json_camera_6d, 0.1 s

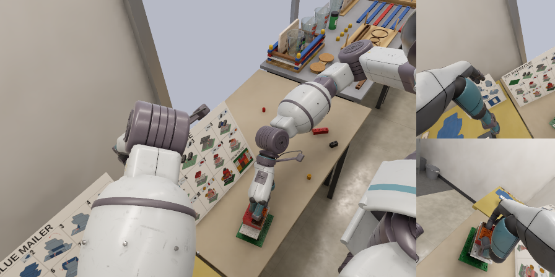R 179 248 1046, 5 80 60, -50 54 -67, 14, tips 24 34 134, 26 80 136, 9 56 80. L -125 76 694, 12 66 74, 76 42 -50, 119, tips 22 14 152, 30 -130 154, 6 -130 154. Base. Camera 1052, -12 -66 -74
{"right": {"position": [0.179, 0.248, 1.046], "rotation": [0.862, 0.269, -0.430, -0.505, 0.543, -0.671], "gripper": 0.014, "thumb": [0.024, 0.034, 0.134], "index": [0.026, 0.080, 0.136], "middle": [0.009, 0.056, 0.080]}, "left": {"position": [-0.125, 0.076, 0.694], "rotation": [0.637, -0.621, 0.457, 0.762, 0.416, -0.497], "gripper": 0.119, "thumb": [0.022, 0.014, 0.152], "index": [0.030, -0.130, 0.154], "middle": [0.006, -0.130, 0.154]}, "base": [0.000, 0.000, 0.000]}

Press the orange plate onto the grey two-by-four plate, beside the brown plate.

{"right": {"position": [0.177, 0.249, 1.046], "rotation": [0.854, 0.227, -0.469, -0.509, 0.553, -0.659], "gripper": 0.000, "thumb": [0.024, 0.037, 0.132], "index": [0.026, 0.076, 0.134], "middle": [0.009, 0.056, 0.080]}, "left": {"position": [-0.125, 0.076, 0.694], "rotation": [0.637, -0.621, 0.457, 0.762, 0.416, -0.497], "gripper": 0.119, "thumb": [0.022, 0.014, 0.152], "index": [0.030, -0.130, 0.154], "middle": [0.006, -0.130, 0.154]}, "base": [0.000, 0.000, 0.000]}
